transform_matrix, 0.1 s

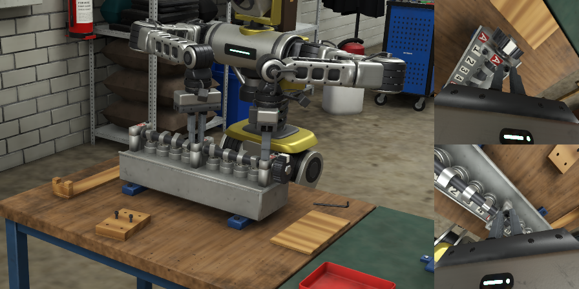R 418 120 182, 0 0 -100, 90 -43 0, 14. L 391 322 183, 0 0 -100, 81 59 0, 15. Base. Camera 1694 1295 738, -72 -62 -31, -66 75 4
right matrix: 0.427 0.904 -0.001 0.418 0.904 -0.427 -0.001 0.120 -0.001 -0.001 -1.000 0.182; gripper: 0.014
left matrix: -0.589 0.808 0.001 0.391 0.808 0.589 0.000 0.322 0.000 0.000 -1.000 0.183; gripper: 0.015
base: 0.000 0.000 0.000

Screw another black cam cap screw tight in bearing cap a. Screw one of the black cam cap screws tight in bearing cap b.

right matrix: 0.426 0.905 -0.001 0.418 0.905 -0.426 0.000 0.120 -0.001 -0.001 -1.000 0.182; gripper: 0.002
left matrix: -0.588 0.809 0.001 0.391 0.809 0.588 0.000 0.322 0.000 0.001 -1.000 0.183; gripper: 0.002
